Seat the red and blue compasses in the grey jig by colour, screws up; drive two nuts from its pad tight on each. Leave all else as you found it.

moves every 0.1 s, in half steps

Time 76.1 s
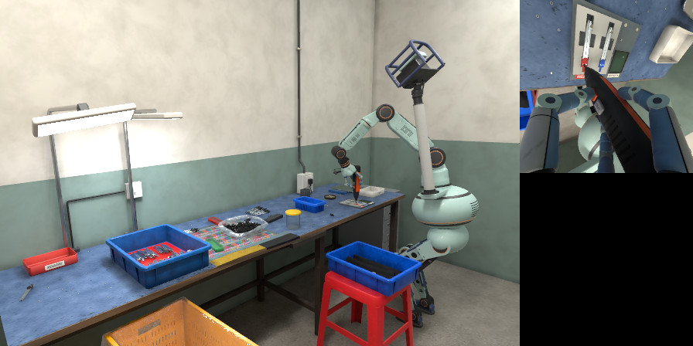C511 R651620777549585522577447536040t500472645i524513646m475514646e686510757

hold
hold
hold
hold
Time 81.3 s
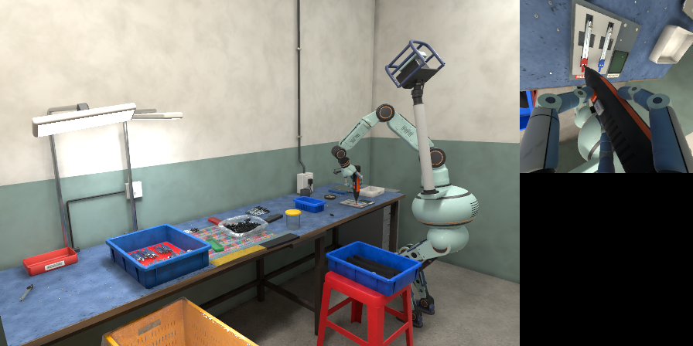C511 R652619778549585522577447536042t500469646i525513646m475514647e686510758

R528482536t500499500i489500497
R541492554i490500497m510498497
R547498565i491499497
R549498566m509498497
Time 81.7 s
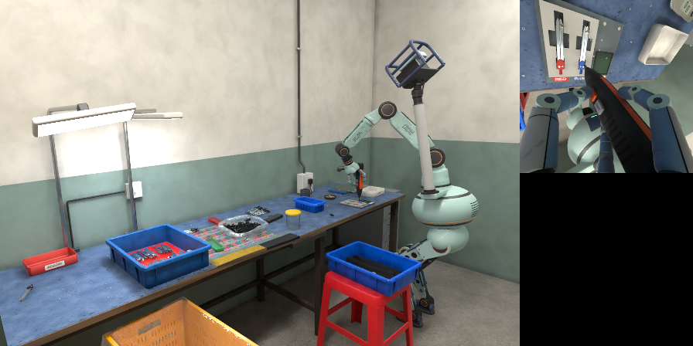C511 R661618790548585522577447536043t500469646i525513646m474514647e692506762

R550500565
R546500561500498500500i492499498
R536508548
R523514529t500499500
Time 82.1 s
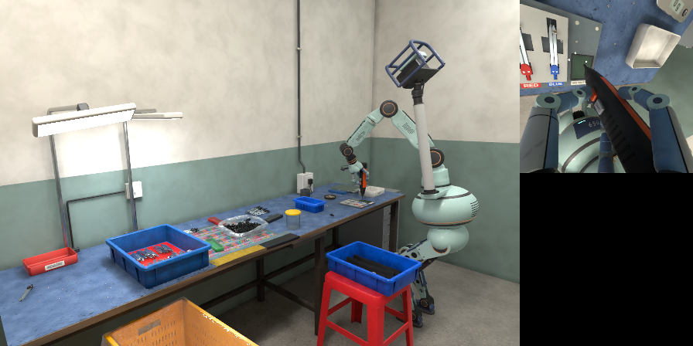C511 R670619802548585522577447536043t500468646i525514647m474514647e697504767

R511510515
hold
Rt500503499i494497498m507497498
hold
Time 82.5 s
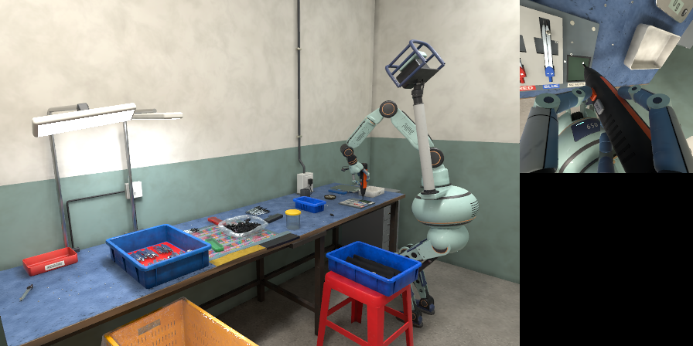C511 R670620803548585522576447536043t500468646i525513647m474513646e697505768

Ri493498498
hold
Rm507499498
hold
R500500500
R502502501i492499498
R502506501
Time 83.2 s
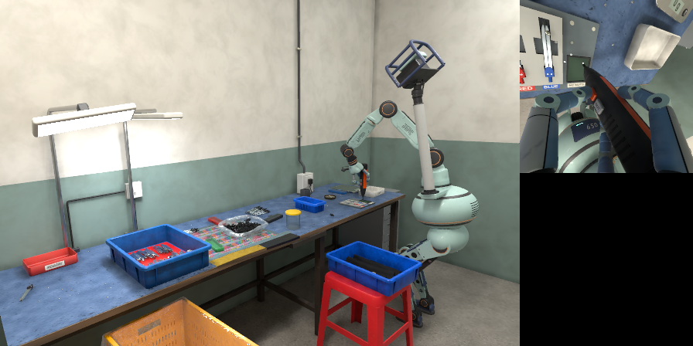C511 R671621803548585522576447536043t500468646i525512647m474513647e697505769

R502508501i492500498
R500506500t500502500
R500504500
hold
